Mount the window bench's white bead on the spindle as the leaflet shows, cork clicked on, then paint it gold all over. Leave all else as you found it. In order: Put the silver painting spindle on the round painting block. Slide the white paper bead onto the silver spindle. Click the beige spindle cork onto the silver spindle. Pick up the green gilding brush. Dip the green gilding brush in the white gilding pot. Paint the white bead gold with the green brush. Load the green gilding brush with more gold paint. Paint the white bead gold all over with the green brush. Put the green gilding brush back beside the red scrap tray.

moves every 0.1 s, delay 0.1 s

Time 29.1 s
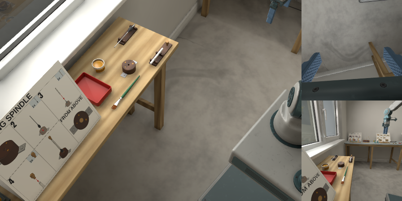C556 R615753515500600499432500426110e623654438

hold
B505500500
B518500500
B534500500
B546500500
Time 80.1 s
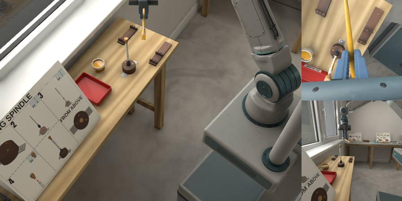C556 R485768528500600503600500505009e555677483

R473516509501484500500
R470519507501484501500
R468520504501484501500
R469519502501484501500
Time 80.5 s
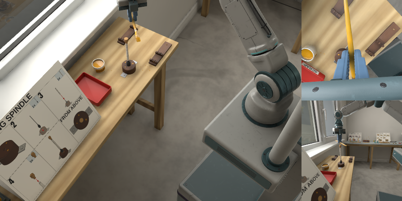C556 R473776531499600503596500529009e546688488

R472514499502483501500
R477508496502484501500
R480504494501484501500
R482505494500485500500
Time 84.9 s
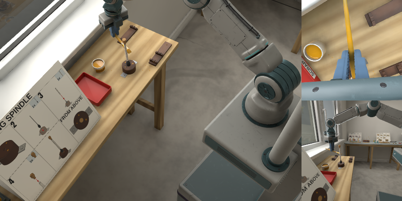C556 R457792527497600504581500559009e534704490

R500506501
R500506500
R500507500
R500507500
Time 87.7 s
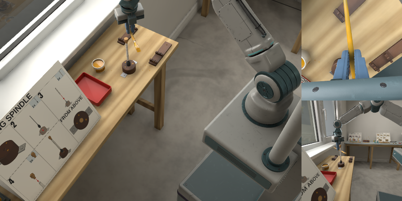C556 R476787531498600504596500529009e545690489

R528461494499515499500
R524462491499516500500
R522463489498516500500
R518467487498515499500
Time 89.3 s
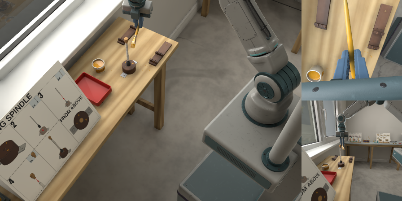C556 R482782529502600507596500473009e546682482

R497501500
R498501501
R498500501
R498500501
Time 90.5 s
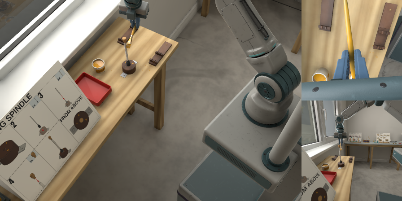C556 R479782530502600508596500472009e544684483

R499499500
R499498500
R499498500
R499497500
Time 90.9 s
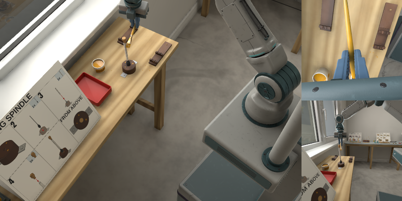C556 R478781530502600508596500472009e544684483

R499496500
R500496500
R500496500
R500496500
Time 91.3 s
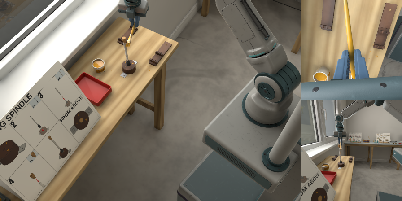C556 R478780530502600508596500472009e544684482

hold
hold
hold
R500501500
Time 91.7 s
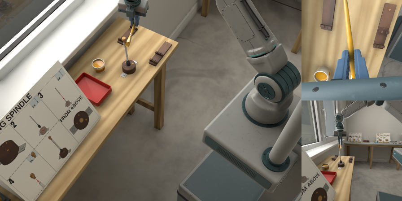C556 R478779530502600508596500472009e544684482

R500503500
R501505500
R501506500500501500500
R501506500
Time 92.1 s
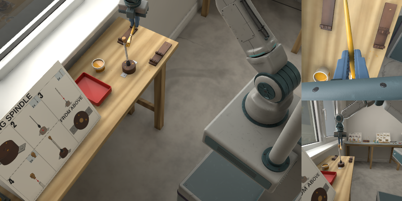C556 R478781530502600508596500472009e544684483

R500507500
R500507500
R500507500
R500507500
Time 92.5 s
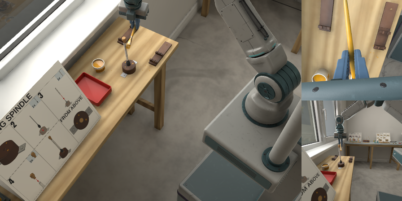C556 R479784530502600508596500472009e543685483

R500507500
R500507500
R500506500
R500506500
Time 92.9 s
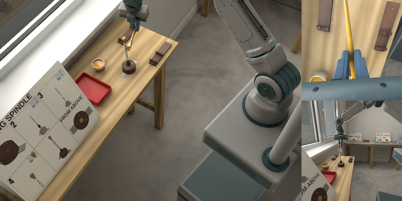C556 R479787529502600507596500472009e543686484

R500507500
R500507500
R500507500
R501507500
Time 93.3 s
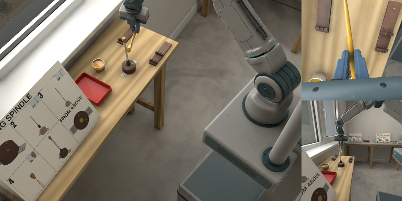C556 R479790529502600508596500472009e542687484

R501507500
R500507500
R500507500
R500507500
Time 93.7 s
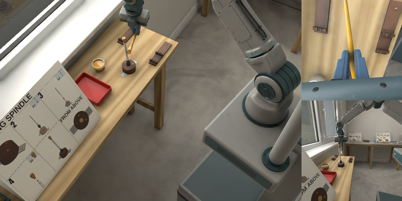C556 R479793529502600508596500472009e542689485

R500506500
R500506500
R500507500
R500507500
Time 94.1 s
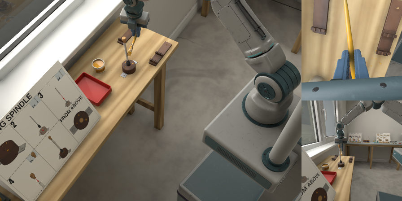C556 R479795529502600507596500472009e541690485

R500507500
R501507500
R501507500
R500506500
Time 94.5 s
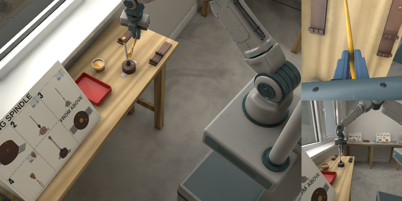C556 R479799529502600508596500472009e540691486

R500506500
R500507500
R500507500
R500507500
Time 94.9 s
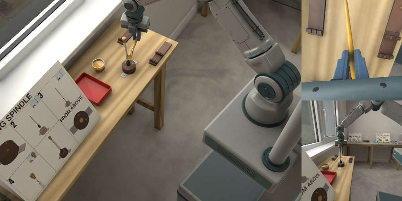C556 R479801529502600508596500472009e539693487

R501506500
R501504501
hold
R500500500
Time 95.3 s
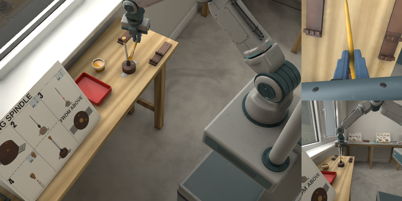C556 R480803529502600508596500472009e539693487

hold
hold
R500502500
R500504500
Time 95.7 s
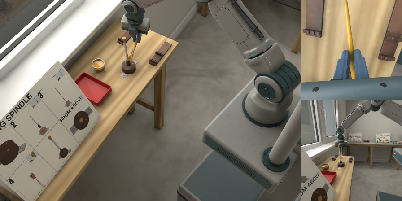C556 R480803529502600508596500472009e539693487

R500506500
R500506500
R500505500
R500505500
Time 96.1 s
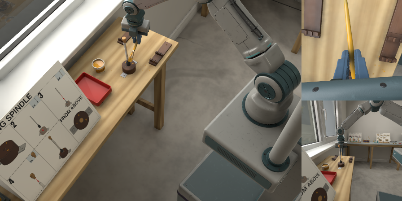C556 R480806529502600508596500472009e538695487

R501503500
R501502500
hold
R502500500
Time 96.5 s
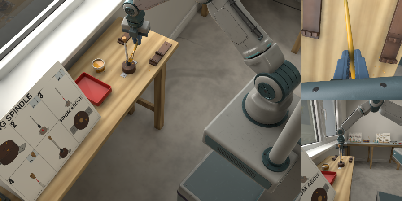C556 R480807529502600508596500472009e538695488

R502500499
R504499498500501500500
R513493494502507499500
R522484489503514499500
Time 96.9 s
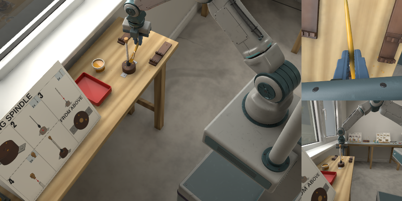C556 R483806528503600509595500468009e539692486

R526475482502517499500
R525470478500517500500
R523465475499517500500
R520462473499518500500
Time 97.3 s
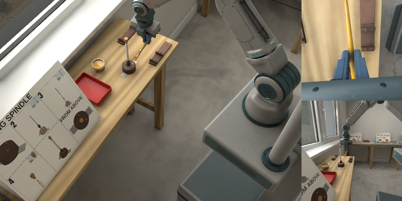C556 R493794519505599509583501445009e546678476

R515460471499518500500
R511460471499517500500
R507460472498517500500
R503462473498518500500
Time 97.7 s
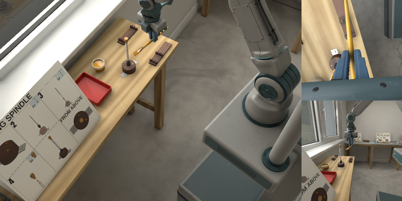C556 R498776507506600507566501425009e554666464

R500467475499518500500
R497473479499516500500
R498484488499510500500
hold
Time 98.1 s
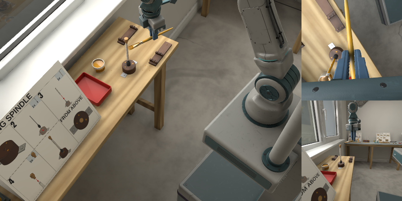C556 R498765499507600505548500412009e558662457

R500500500
hold
R500501501
R500512509501500499500
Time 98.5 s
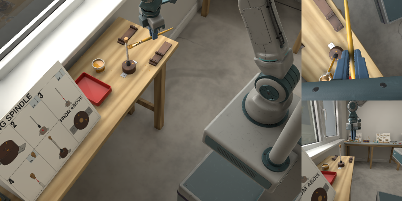C556 R498765499508600504548500412009e558662457

R499523518501501498500
R497531527501501498500
R495532531501501499500e477521519
R495524525501501499500
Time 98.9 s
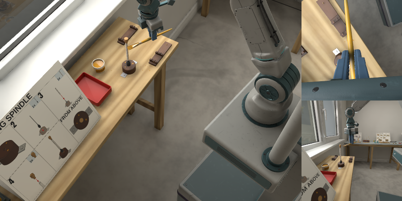C556 R497777509511599505547500412009e550669465

R495514516
R498505509
R499501505
R498499502
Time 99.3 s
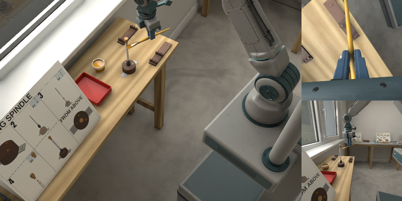C556 R495781514511599506546500411009e547672468

R498500501
R498500502500500499500
R499500502
R499500502
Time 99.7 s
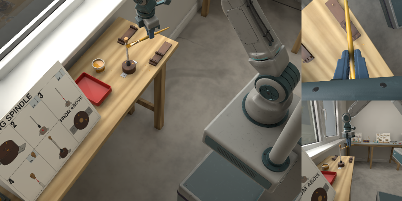C556 R495781515512599506546500411009e546673468

R499500503
R499500503
R499500502
hold
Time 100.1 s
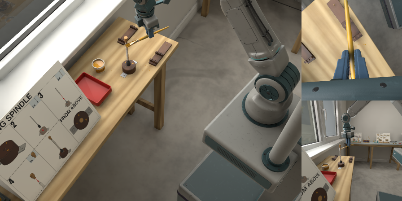C556 R494781516512599506546500411009e546673469

hold
hold
hold
hold
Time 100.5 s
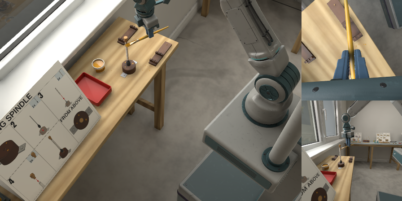C556 R494781516512599506546500411009e546673469

hold
hold
hold
hold
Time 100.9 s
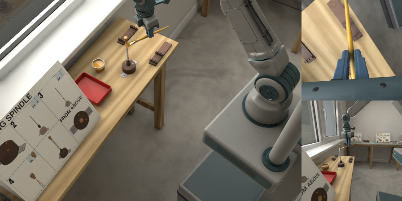C556 R494781516512599506546500411009e546673469

hold
hold
hold
R499501501
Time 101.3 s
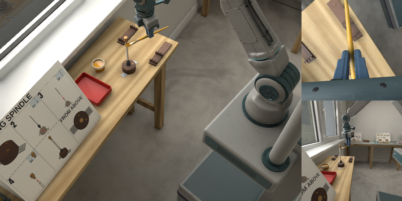C556 R494781516512599506546500411009e546673469

hold
R499502502
hold
R500500501
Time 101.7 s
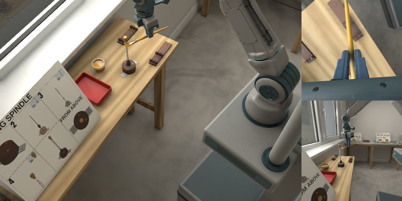C556 R494781516512599506547500412009e545674469

R500498500
R500496500
R500496501
R500497501
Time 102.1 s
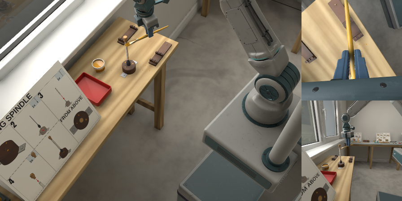C556 R494780517512599506547500411009e546674469

R500497500
R500499500
R500502500
R500505500
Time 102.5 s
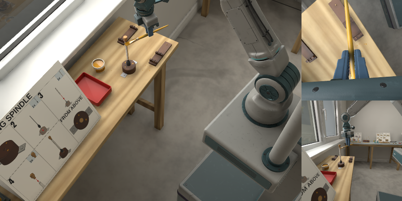C556 R494780517512599506547500411009e546674469

R500506500
R500506500
R500506500
R500507500
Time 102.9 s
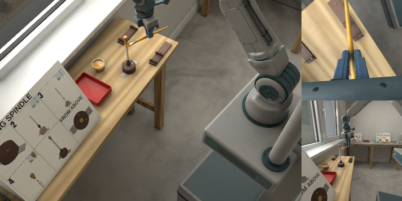C556 R494782517512599506547500412009e545674470

R500507499
R500507500
R501506500
R501506500
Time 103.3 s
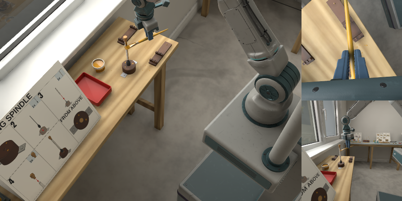C556 R494785516512599506547500412009e544676470

R500506500
R500506500
R500507499
R500507499
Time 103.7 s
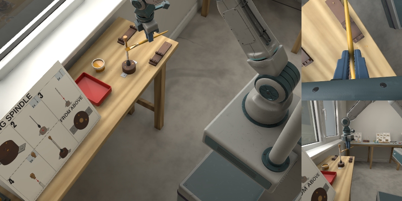C556 R494788516512599506547500412009e543677471

R500506500
R501506500
R501506500
R500506500
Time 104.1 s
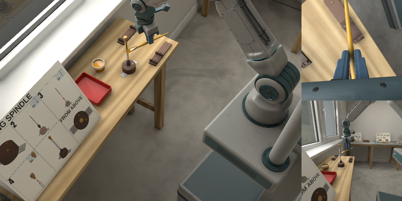C556 R494791516512599506546500411009e542678471

R499506500
R500507500
R500507500
R501506500
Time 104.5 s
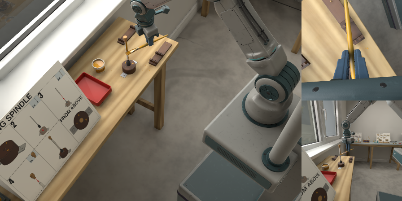C556 R494794516512599506547500412009e541679472

R500506500
R500506500
R500507500
R501507499
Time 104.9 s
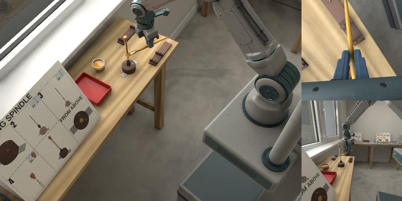C556 R494796516512599506547500412009e540680473

R501506500
R500506500
R500506500
R500507500
